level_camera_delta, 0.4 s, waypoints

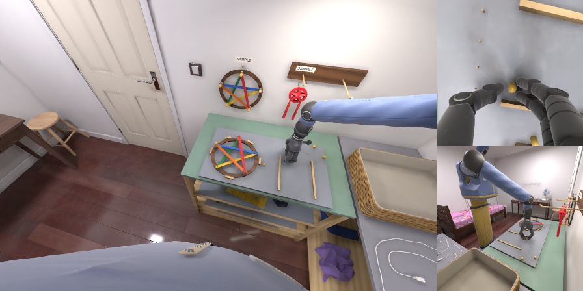R 428 849 589, 1 100 0, -13 0 -99, 22, tips 0 -23 176, 15 22 178, -15 22 178. Base. Camera 888, 0 78 62, 100 1 0

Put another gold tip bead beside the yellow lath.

R500500500500500500490t500505500i500495500m500495500 B500500500
